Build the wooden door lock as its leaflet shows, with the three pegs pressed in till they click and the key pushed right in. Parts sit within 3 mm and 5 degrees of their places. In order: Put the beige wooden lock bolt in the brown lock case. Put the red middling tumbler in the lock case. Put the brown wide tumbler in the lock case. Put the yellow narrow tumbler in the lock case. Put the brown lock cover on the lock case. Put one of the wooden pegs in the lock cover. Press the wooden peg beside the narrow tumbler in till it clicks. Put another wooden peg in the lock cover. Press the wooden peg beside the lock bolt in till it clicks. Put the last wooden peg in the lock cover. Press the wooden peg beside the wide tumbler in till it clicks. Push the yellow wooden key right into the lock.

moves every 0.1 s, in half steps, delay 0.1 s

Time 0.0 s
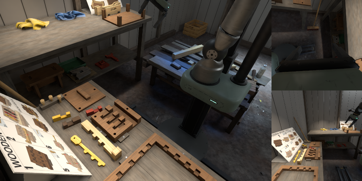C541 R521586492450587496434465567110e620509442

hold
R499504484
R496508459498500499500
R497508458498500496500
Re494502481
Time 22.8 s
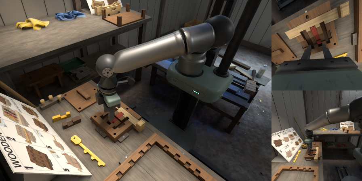C541 R479640371496600498533499406039e568556387

R463498499490584503500
R460500500490584503500
R462500501490584503500
R463500499489582502500
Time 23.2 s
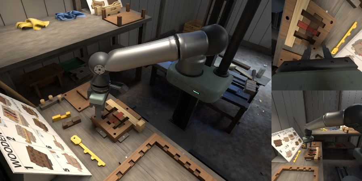C541 R471640371492599494470492405039e564563385

R463500499486582502500
R460500500484584501500
R461500498486584499500
R460500500484582498500
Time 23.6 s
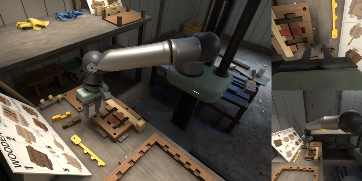C541 R462640371487599491419484444039e559568384

R463500499481582498500
R463500499481582498500
R463498499482582497500
R463498499481582496500
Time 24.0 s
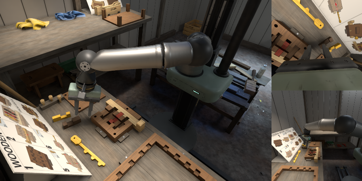C541 R453639371481597487402483513039e554572384

R461500498478582496500
R461502498476582495500
R461502498476578495500
R464506498479570494500
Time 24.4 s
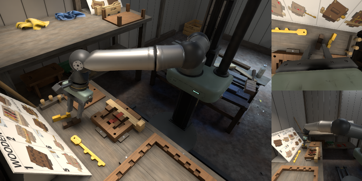C541 R445640370477596483423493564039e549576385

R472516497485552496500
R481524496491530498500
R488522496496512499500
R493516500
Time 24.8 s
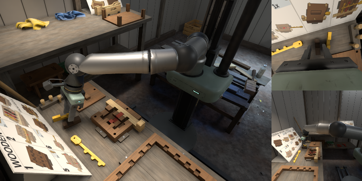C541 R441644370475595483443500582039e545579386

hold
hold
R501500498
hold
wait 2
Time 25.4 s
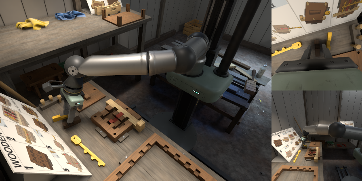C541 R440645370475595482443500582039e545580386

R497512498
R494526495
R492530497
R492524497499502502500e490504503
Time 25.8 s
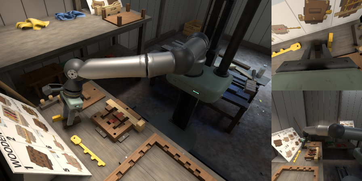C541 R439649369475595482442500582039e544582386

R494518498e494494505
R497512498e494492505
R498506499
hold
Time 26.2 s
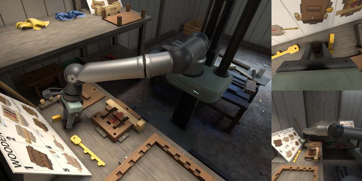C541 R438652368474595482443500582039e542581387

hold
R501500498500500500461
hold
R500500500
hold
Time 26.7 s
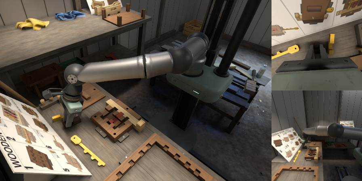C541 R439652368474595482443500582021e543581387

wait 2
R502474501500498500500
R509448502
R528434506500496500500
R549436512500492500500
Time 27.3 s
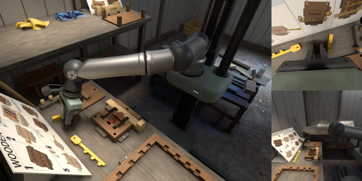C541 R440645369474595482442500582021e546575387

R572448517501490498500
R589464522501488498500
R598478524501486498500
R599488525501486498500
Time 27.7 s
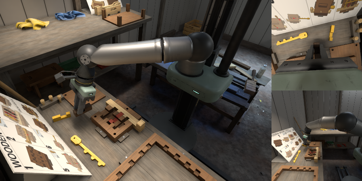C541 R460634373476595479434500575021e563563385

R596502522501486498500
R587514521501486498500
R556526515
R527536508501496498500
